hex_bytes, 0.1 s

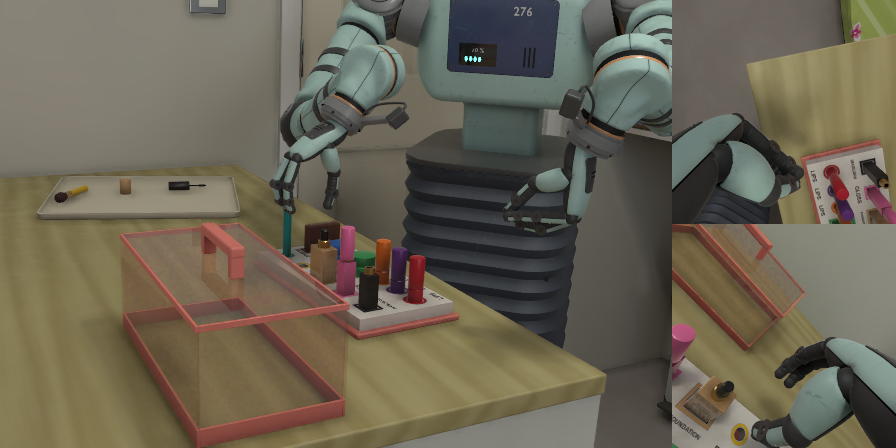R -28 272 1072, -1 100 -2, -89 -1 -45, 45, tips 12 10 104, 20 68 105, 5 68 105. L 217 238 913, -79 47 40, -42 -88 21, 0, tips 10 -34 103, 18 -38 104, 3 -42 105. Base. Camera 1195, 1 27 96, 100 -4 0

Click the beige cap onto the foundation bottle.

6CF8468028098128476EF800800800800800800800800800800800800800800800FFF800800800800800800800800800800800800
